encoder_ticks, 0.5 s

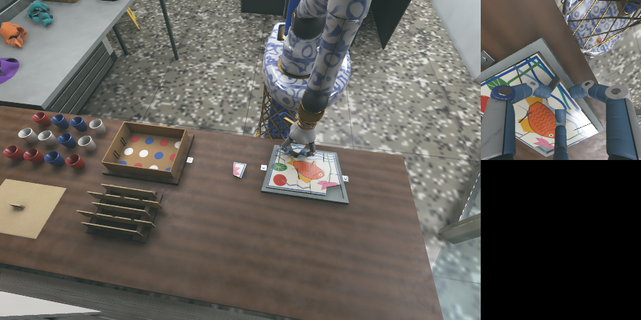R joints -11 35 -4 138 18 7 -127, 355 31 33, 0 -1 -100, -44 90 0, 29, tips 0 -24 132, 19 11 132, -20 11 132. Torso joints 588. Base. Camera 873 -97 753, -52 -8 -85, -15 99 0
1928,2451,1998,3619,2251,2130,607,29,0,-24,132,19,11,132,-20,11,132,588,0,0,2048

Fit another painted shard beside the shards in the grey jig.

1933,2456,1997,3618,2248,2126,604,15,0,-18,129,11,6,128,-13,6,128,588,0,0,2048
